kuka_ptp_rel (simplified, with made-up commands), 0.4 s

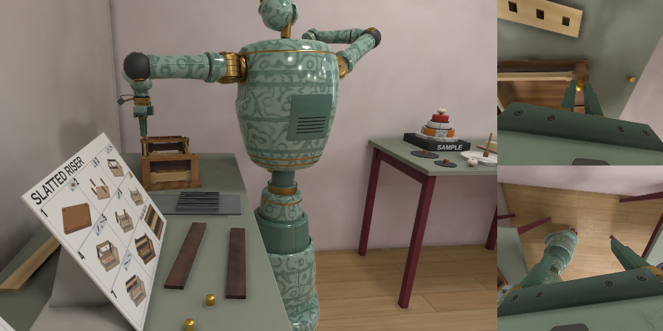R joints 166 63 -147 119 -96 106 -172, 361 -343 372, 0 -1 -100, -1 -100 1, 110. L joints 82 95 -92 110 112 -90 110, 332 506 154, 0 0 -100, 92 -39 0, 16. Torso joints 378. Base. Camera -1150 740 485, 85 -43 -31, -44 -90 4

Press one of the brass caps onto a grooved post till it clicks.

L: PTP_REL {A1 -0.41, A2 -0.31, A3 -0.37, A4 -0.36, A5 -0.61, A6 0.96, A7 -0.37}
L: GRIP(0.0)
